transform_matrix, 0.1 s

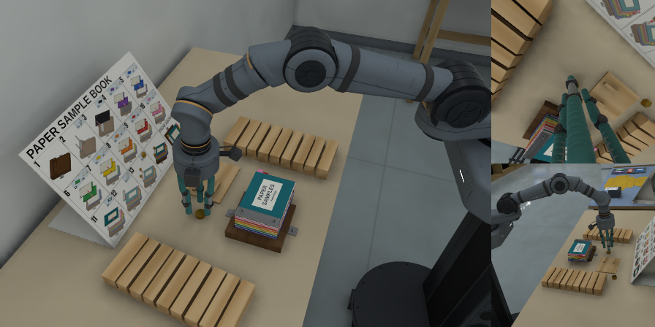R 713 104 45, 5 3 -100, 90 -43 4, 36. Base. Camera 514 709 832, 9 -69 -72, -99 -13 0
matrix: 0.430 0.901 0.053 0.713 0.902 -0.432 0.026 0.104 0.046 0.037 -0.998 0.045; gripper: 0.036
base: 0.000 0.000 0.000

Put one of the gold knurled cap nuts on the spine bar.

matrix: 0.389 0.921 0.001 0.712 0.921 -0.389 0.000 0.103 0.001 0.001 -1.000 0.044
